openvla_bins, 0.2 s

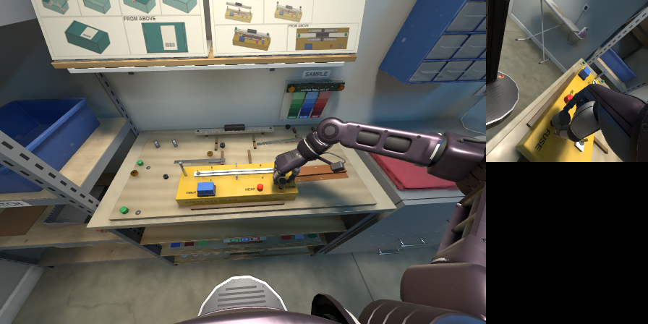R 127 60 514, 0 66 75, -99 11 -9, 16, tips 13 20 105, 14 60 106, 5 37 59, -8 35 52, -18 34 47. Base. Camera 542, 0 -66 -75

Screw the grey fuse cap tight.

128 128 128 128 128 128 30 120 133 128 135 123 128 128 128 128 128 128 128 128 128 128 128 128 128
